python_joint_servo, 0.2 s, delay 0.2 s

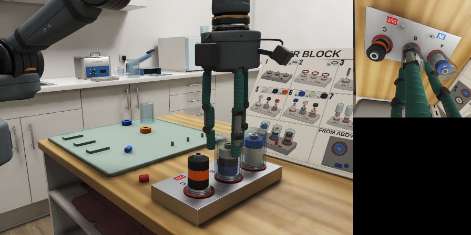R joints -24 83 53 46 -30 98 121, 452 -356 98, 0 0 -100, 50 86 0, 50. Torso joints 722. Base. Camera 40 -687 267, 64 74 -22, 75 -66 -2
arm.servo_j([-0.417, 1.452, 0.925, 0.794, -0.522, 1.702, 2.118])
arm.gripper.move(0.050)
torso.move(0.722)
base.move(0.000, 0.000, 0.000)

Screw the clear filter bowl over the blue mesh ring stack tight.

arm.servo_j([-0.488, 1.528, 0.994, 0.663, -0.552, 1.782, 2.836])
arm.gripper.move(0.044)
torso.move(0.724)
